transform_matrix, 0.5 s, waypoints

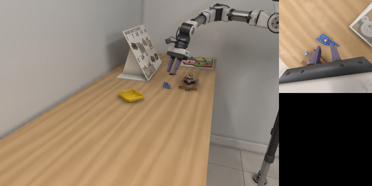R 659 384 880, 11 40 -91, 96 -29 -1, 30. Base. Camera 171 1406 1217, 51 -77 -39, -82 -57 2
matrix: 0.272 0.956 0.112 0.659 0.869 -0.294 0.399 0.384 0.414 -0.012 -0.910 0.880; gripper: 0.030
base: 0.000 0.000 0.000

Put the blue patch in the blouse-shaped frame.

matrix: 0.273 0.956 0.109 0.669 0.866 -0.293 0.405 0.409 0.419 -0.016 -0.908 0.823
